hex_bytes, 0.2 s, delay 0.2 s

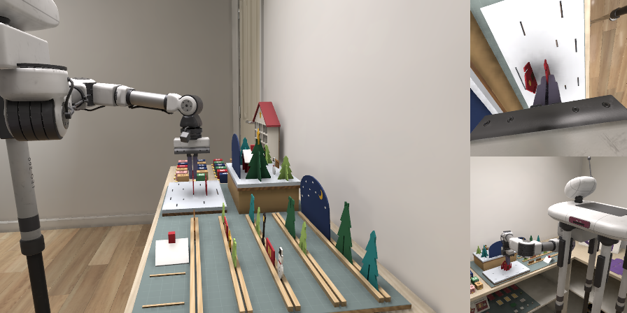R -140 241 1027, 0 100 -1, -99 0 -13, 2. Base. Camera 334, 0 17 98, 100 1 0

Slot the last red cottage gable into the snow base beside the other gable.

7FF80182D800800800FF7800800800
